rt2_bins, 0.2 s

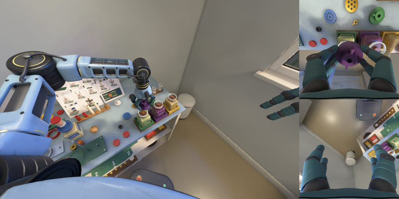R 343 -336 413, 0 0 -100, 0 100 0, 112, tips 19 -66 131, 19 66 131, -19 66 131, -19 -66 131. L 456 121 192, -1 0 -100, 71 -71 -1, 48, tips 20 33 130, 19 -32 131, -19 -33 131, -19 34 131. Base. Head 12 50. Camera 129 15 636, 63 14 -77, 21 -98 0

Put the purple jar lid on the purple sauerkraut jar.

0 128 128 128 128 128 128 0 128 128 128 128 128 128 128 128 128 128 128 128 137 96 127 128 128 147 178 128 128 128 128 128 128 128 128 128 128 127 127 128 128 128 128 128
